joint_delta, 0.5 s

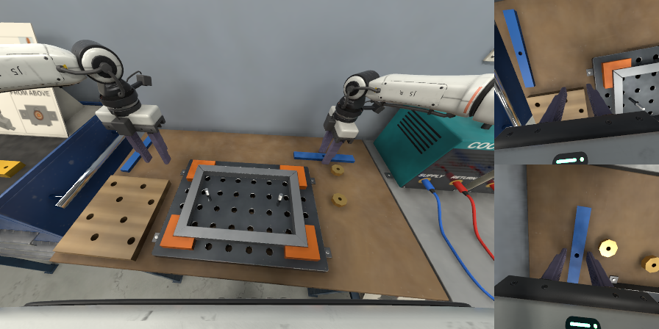R joints 99 37 -116 69 -75 73 -56, 571 -289 867, 0 0 -100, -100 9 0, 50. L joints 113 48 -116 96 -75 80 37, 482 273 947, -1 0 -100, -11 -99 1, 50. Torso joints 352. Base. Head 0 50. Camera 147 0 1316, 64 0 -77, 0 -100 0

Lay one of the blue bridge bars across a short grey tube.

R500500500501499499501450 L430436503139530529195500 B500500500
